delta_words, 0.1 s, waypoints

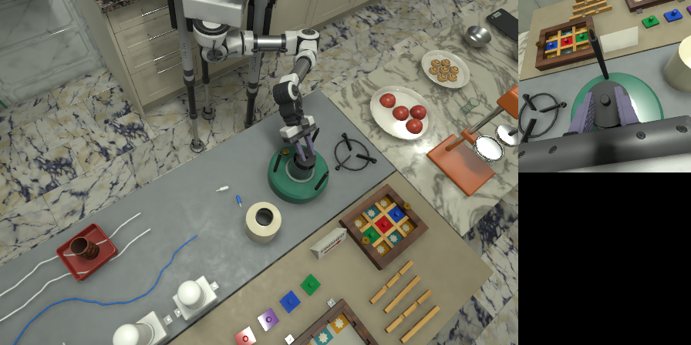R 257 919 514, 44 67 -59, -81 1 -59, 31. Base. Camera 1104, 9 90 43, 100 -10 0

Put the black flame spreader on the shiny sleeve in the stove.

R right 0 open 3 B500500500
